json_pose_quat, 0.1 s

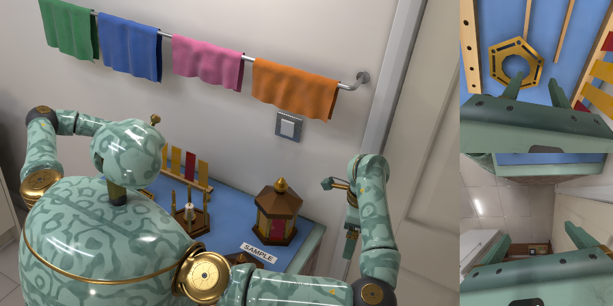R 410 -433 274, 0 -1 -100, 98 20 0, 110. L 462 287 75, 7 10 -99, 100 -5 7, 52. Base. Camera -446 -561 1119, 70 39 -60, 52 -86 4
{"right": {"position": [0.410, -0.433, 0.274], "rotation": [0.003, 0.632, 0.775, -0.003], "gripper": 0.110}, "left": {"position": [0.462, 0.287, 0.075], "rotation": [0.013, -0.721, -0.690, -0.061], "gripper": 0.052}, "base": [0.000, 0.000, 0.000]}

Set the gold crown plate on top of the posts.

{"right": {"position": [0.410, -0.434, 0.274]}, "left": {"position": [0.462, 0.289, 0.065], "rotation": [0.013, -0.721, -0.690, -0.064]}}
